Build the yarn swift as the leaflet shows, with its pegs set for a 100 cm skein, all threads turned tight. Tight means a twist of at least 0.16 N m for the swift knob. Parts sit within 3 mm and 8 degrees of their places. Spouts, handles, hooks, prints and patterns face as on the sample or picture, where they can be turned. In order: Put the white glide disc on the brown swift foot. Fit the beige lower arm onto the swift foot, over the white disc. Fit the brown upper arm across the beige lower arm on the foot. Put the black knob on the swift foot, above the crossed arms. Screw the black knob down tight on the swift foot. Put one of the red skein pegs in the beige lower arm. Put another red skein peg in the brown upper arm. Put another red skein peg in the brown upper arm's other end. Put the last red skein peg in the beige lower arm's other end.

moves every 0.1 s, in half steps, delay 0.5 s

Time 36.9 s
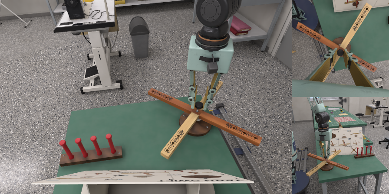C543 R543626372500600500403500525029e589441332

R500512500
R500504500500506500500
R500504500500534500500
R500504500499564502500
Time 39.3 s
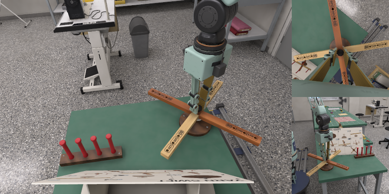C543 R542630373500600500586500551029e587443334

R499504497499582502500
R499504497499582502500
R499504497499582502500
R497504496499580502500
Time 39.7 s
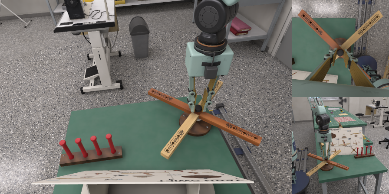C543 R542630373500600501600500492029e587443334

R497504496499580502500
R497504496500582500500
R498504499499582502500
R498504499499582502500
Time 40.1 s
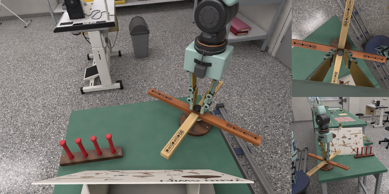C543 R543630373500600500578500437029e587443334

R498504499499582502500
R496504498500582500500
R498504499500560500500
R498504499499528502500
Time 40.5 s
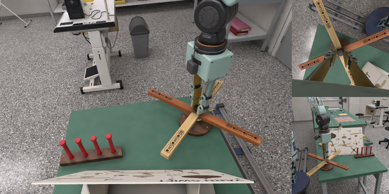C543 R543630373501600500529500404029e587443334

hold
hold
R498504499500500500510
R498504499500500500508
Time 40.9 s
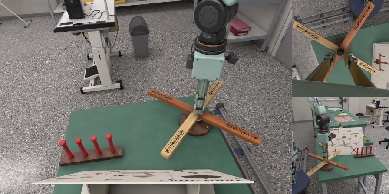C543 R543630373500600500476500403029e587444334

hold
hold
R500498500500494500500
R500500500500464500500
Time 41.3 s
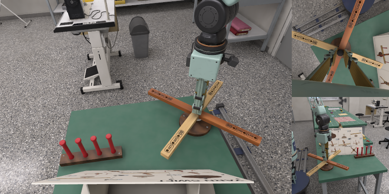C543 R543630372500600500458500409029e587443334

R500500500500434500500
R500500500500420500500
R500500500500420500500
R500500500499420502500
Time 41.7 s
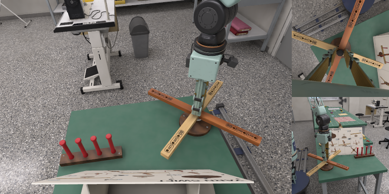C543 R542631372501600500458500409037e587444334

R500500500499420502500
R499500502500420500500
R500500500500420500500
R500500500500420500500
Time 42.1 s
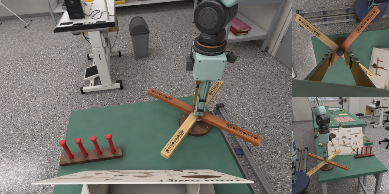C543 R542631372501600500497500400037e587444334

R500498500500420500500
R500500500500420500500
R500500500500420500500
R500500500500420500500
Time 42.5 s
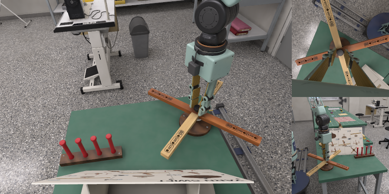C543 R542631372500600500554500416037e587444334

R500500500500420500500
R500500500500418500500
R500500500500420500500
R500500500500420500500
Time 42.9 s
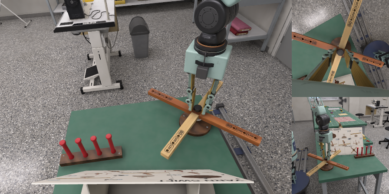C543 R542630372500600500589500455037e587444334

R500500500500420500500
R500500500500420500500
R500500500500420500500
R500500500500420500500
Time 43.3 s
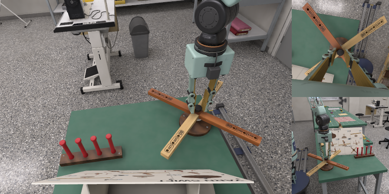C543 R542630372500600500598500521037e587444334

R500500500500420500500
R500498500500420500500
R500498500500420500500
R500500500500420500500
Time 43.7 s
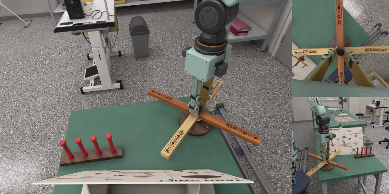C543 R542630372500600500569500573037e587444334

R500502500500420500500
R500500500500420500500
R500498500500420500500
R500500500500420500500
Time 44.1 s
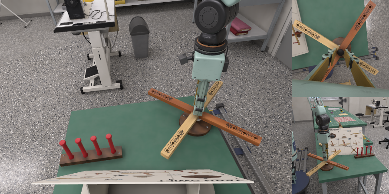C543 R542630372500600500515500599037e587443334

R500500500500420500500
R500500500500420500500
R500500500500420500500
R500500500500420500500
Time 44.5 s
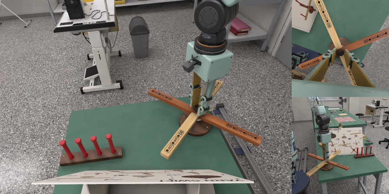C543 R542630372500600500456500590037e587444334

R500500500500420500500
R500498500500420500500
R500500500500420500500
R500500500500442500500
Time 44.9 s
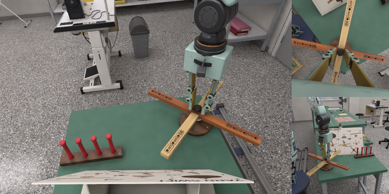C543 R542630372500600500413500549037e587443334

hold
hold
R500500500500500500483
hold
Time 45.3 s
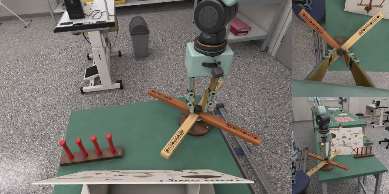C543 R542630372500600500400500491037e587443334

hold
hold
hold
hold
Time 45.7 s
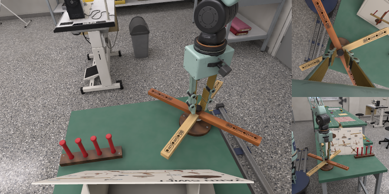C543 R542630372500600500406500466037e587443334

hold
hold
R500500500500534500500
R500500500500568500500
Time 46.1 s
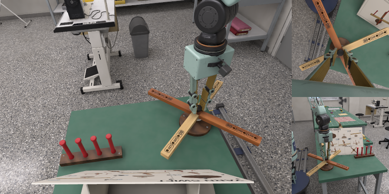C543 R542630372500600500406500466029e587443334

R500500500500580500500
R500500500500580500500
R500500500500582500500
R500500500500582500500
R500500500500580500500
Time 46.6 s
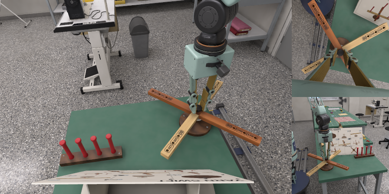C543 R542630372500600500403500475028e587443334

R500500500500580500500
R500500500500580500500
R500500500500580500500
R500500500500580500500
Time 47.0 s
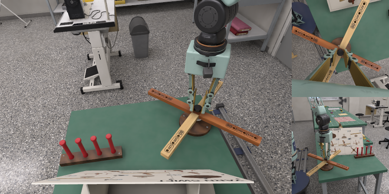C543 R542630372500600500409500542028e587443334

R501500498500580500500
R501500498500580500500
R501500498500580500500
R503500499500582500500
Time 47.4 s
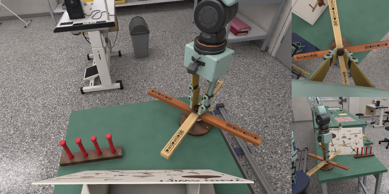C543 R542630372500600500448500586028e587443334

R501500498500580500500
R501500498500580500500
R501500498501580498500
R501500498500582500500
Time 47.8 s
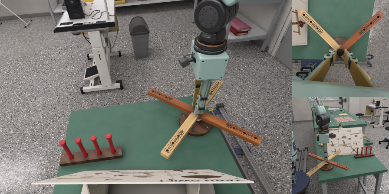C543 R542630373500600500506500600028e587443334

R501500498500580500500
R501500498500580500500
R501500498500580500500
R501500498500580500500
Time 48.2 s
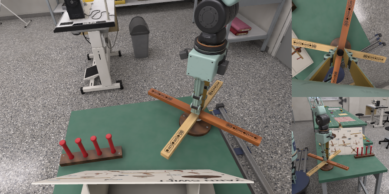C543 R542630373500600500562500578028e587443334

R499500497498580499500
R499500497498580499500
R499500497500582500500
R499500497500580500500
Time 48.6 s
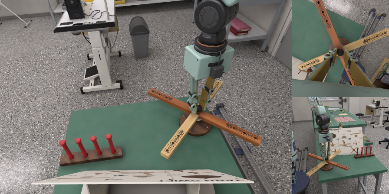C543 R542630373500600500593500536028e587443334

R499500497497580501500
R499500497500580500500
R499500497500580500500
R499500497499580502500
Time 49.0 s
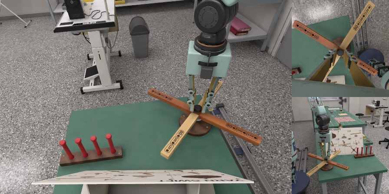C543 R542630373500600500595500470029e587444334

R499500497499580502500
R498500499500580500500
R498500499500580500500
R498500499499580502500
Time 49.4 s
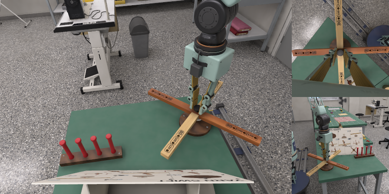C543 R542630373501600501561500421029e587443334

R498500499500580500500
R498500499499560502500
R498500499499528502510
R498500499500506500508
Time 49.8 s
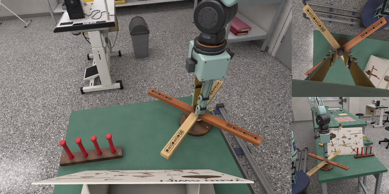C543 R543630373501600500506500400029e587444334

hold
hold
hold
hold
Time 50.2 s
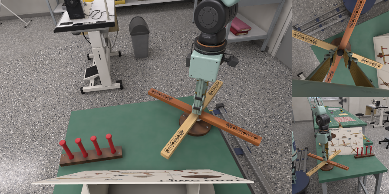C543 R543630373500600500457500410028e587444334

R500500500500494500500
R500500500500466500500
R500500500500436500500
R502500501500422500500
